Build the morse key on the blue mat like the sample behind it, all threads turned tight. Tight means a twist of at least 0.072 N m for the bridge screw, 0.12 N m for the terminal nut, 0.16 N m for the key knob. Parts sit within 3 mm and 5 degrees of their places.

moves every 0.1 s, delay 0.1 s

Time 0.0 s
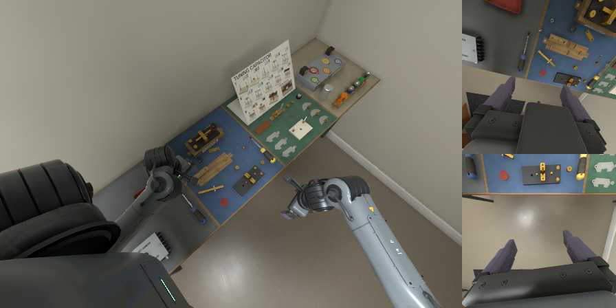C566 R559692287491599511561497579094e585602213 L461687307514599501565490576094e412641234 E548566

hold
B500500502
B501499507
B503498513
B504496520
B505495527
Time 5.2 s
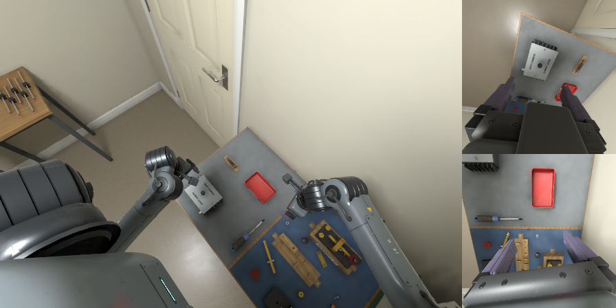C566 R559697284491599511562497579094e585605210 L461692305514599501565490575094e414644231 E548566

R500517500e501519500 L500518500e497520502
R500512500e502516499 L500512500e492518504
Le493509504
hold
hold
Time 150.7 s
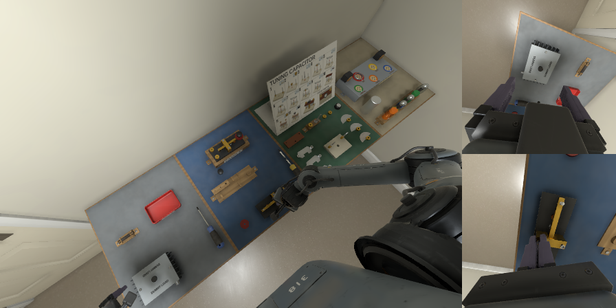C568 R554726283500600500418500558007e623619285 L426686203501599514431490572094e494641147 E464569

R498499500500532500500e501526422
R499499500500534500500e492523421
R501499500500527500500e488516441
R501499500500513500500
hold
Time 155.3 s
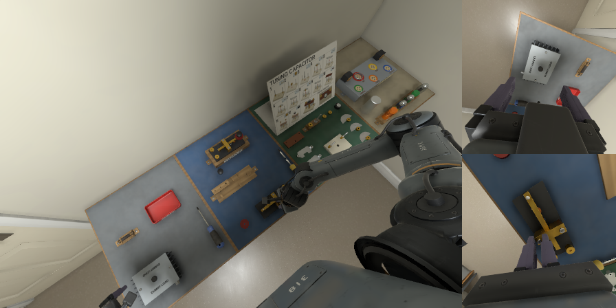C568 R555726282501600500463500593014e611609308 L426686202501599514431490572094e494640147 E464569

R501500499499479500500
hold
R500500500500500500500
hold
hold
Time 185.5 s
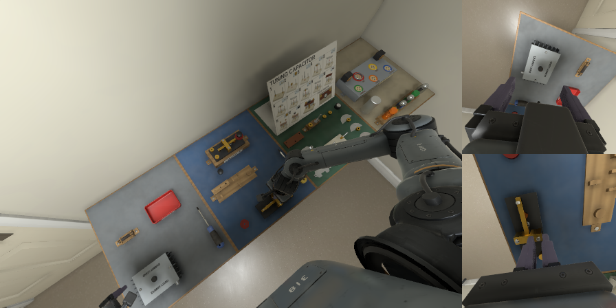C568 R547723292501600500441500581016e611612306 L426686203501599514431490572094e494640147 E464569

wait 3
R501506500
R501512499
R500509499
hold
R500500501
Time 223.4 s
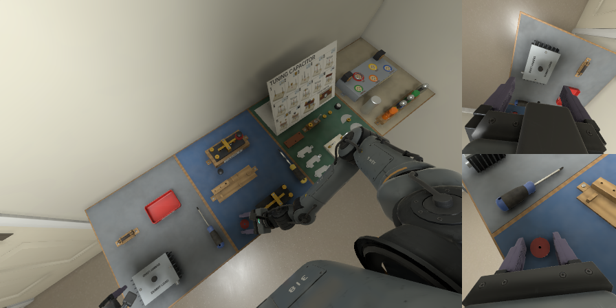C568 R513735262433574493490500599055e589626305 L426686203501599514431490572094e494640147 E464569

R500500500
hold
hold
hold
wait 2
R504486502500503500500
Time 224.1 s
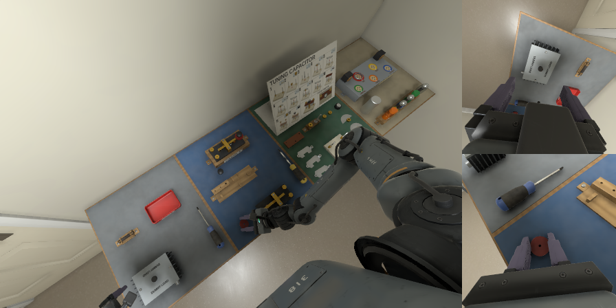C568 R513735262433574493490500599035e589626305 L426686203501599514431490572094e494640147 E464569

R510472504500507500500
R521471509500515500500
R529477513500522500500
R534482513500525500500
R535484514500526501500e523499486
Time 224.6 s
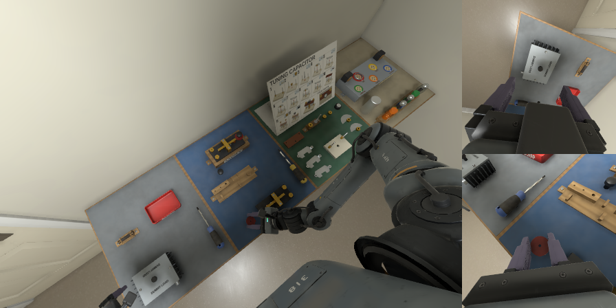C568 R521724265434575507511500599035e601621305 L426686203501599514431490572094e494641147 E464569

R535487515501526501500
R533491514501524500500
R525500509500517500500
R514508506500511500500
R505507503
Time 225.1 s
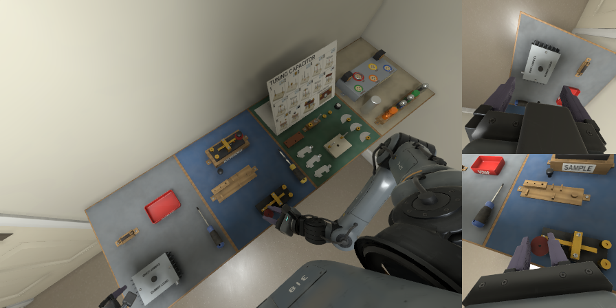C568 R539718272443574534551501586035e611621297 L426686202501599514431490572094e494640147 E464569

hold
hold
hold
R500500500
hold
hold
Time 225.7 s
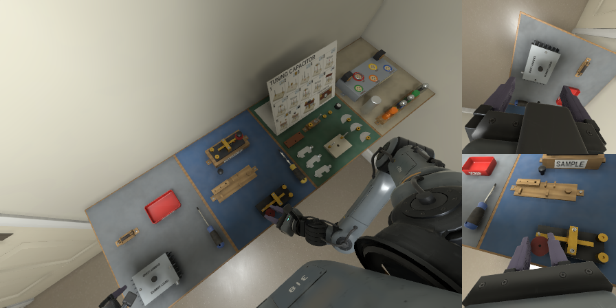C568 R540720273444574537555500583035e611622296 L426686203501599514431490572094e494640147 E464569

R493501505
R487502509
R485501510
R487501508
R492501504
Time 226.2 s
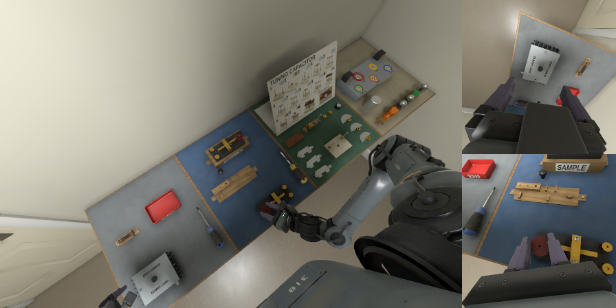C568 R535721277444574537555500583035e609622297 L426686203501599514431490572094e494640147 E464569

R497500502
R500500500
hold
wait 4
R501500499
hold
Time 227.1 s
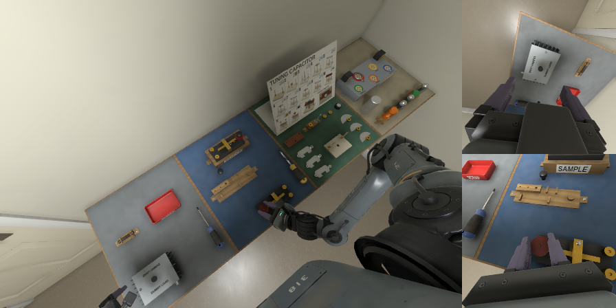C568 R534721277444574537555500583035e608622298 L426686203501599514431490572094e494640147 E464569

hold
hold
R499501501
R499503501
R499505500
R500505500
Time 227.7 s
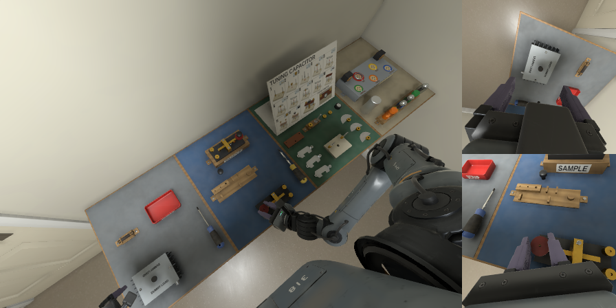C568 R534722277444574537555500583035e608623298 L426686203501599514431490572094e494640147 E464569

R500503500
hold
hold
R500503500
R500506500
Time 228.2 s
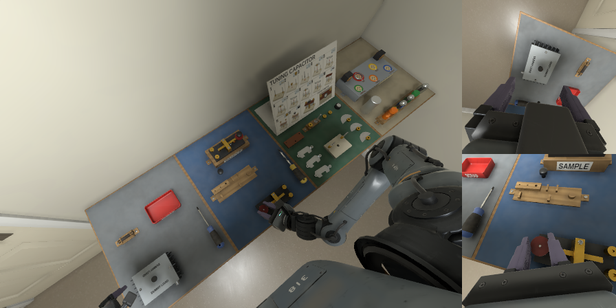C568 R534723277444574537555500583035e608623297 L426686203501599514431490572094e494640147 E464569

R500507500
R500506500
hold
R500501500
hold
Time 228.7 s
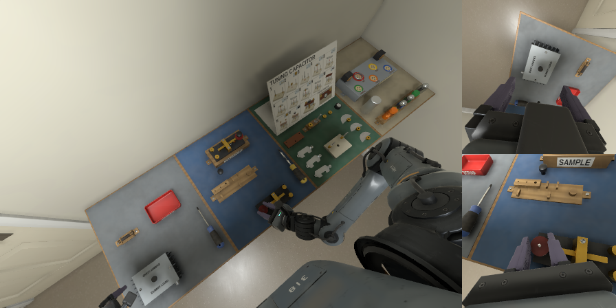C568 R534726277444574537555500583035e607625296 L426686203501599514431490572094e494640147 E464569

hold
R500500500500500500510
R500500500500500500509
hold
hold
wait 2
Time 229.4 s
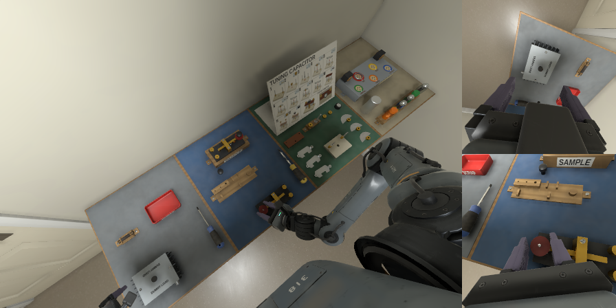C568 R534726277444574537555500583044e607625296 L426686203501599514431490572094e494640147 E464569

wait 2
R495489505499501498500
R489480510498501496500e501486516
R479483520495501492500e495482524
R471492527493501489500
R469495530492501489500
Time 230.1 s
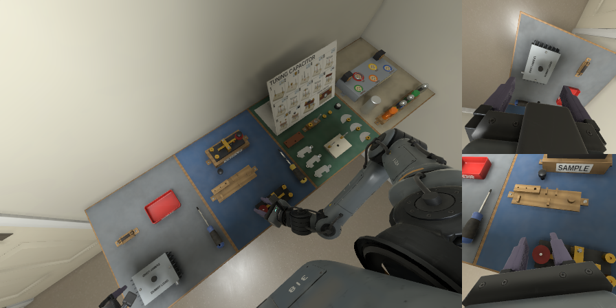C568 R529720282450579534557500583044e606620302 L426686202501599514431490572094e494640147 E464569

R471496528492502489500
R473498527492502489500
R473500527492501489500
R472501527492501489500
R471504529491501488500
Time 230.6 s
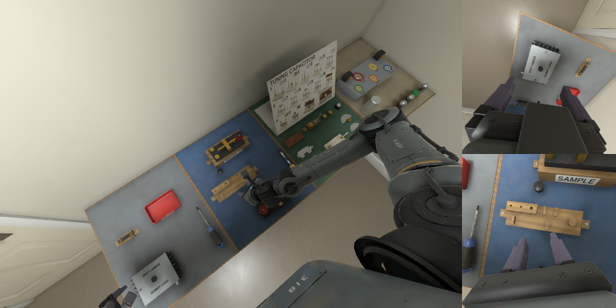C568 R513719298468592524559500581044e597614312 L426686203501599514431490572094e494640147 E464569

R469506530491502487500
R468507530491502487500
R469509528490502488500
R472509526491502489500
R477509522493501490500
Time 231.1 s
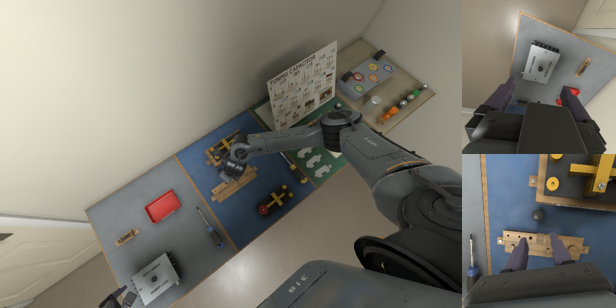C568 R495722315490599508562500578044e571620315 L426686203500599514431490572094e494640147 E464569

R485512514495500493500
R493513507
R499508503500500499500
hold
hold
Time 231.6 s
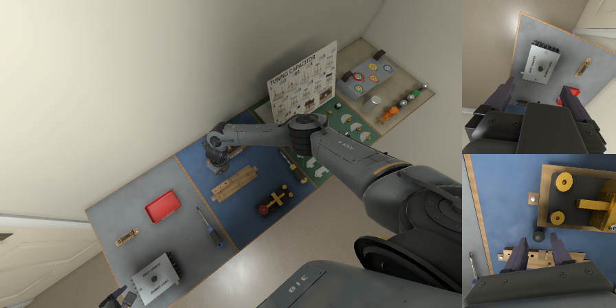C568 R488727321500600500563500578044e552620313 L426686202501599514431490572094e494640147 E464569

hold
hold
R501510499
R501518498
R500519498
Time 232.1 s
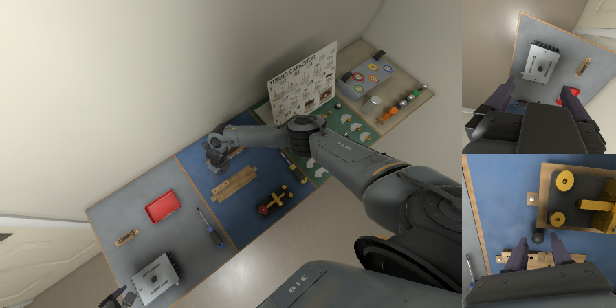C568 R488730321500600500563500578044e551621312 L426686203501599514431490572094e494640147 E464569

R499515500
R500508500
hold
hold
R500500500500500500471
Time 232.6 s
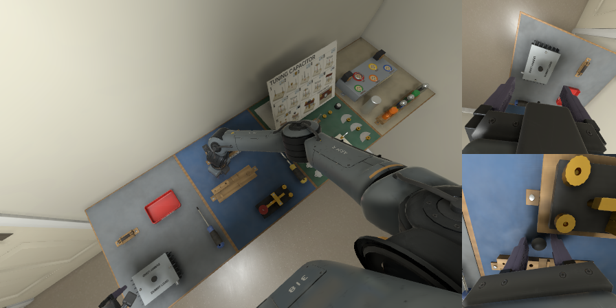C568 R488735321500600500563500578044e548623309 L426686203501599514431490572094e494640147 E464569

hold
hold
hold
hold
hold
hold
